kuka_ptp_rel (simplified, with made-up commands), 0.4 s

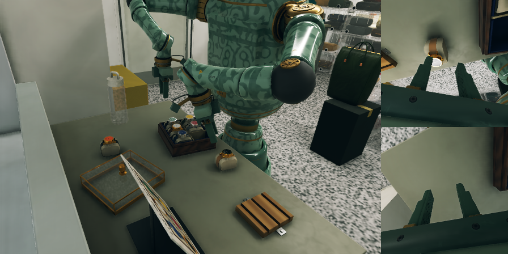R joints 106 44 -125 136 -130 78 82, 318 -181 113, -1 0 -100, 17 99 0, 41. L joints 82 41 -97 119 125 -120 83, 330 196 108, -28 22 -93, -62 -79 0, 40. Torso joints 312. Base. Camera 782 761 539, -47 -73 -49, -85 52 3

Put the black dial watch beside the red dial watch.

L: PTP_REL {A1 0.07, A2 7.11, A3 -0.40, A4 -1.78, A5 2.71, A6 6.56, A7 7.95}
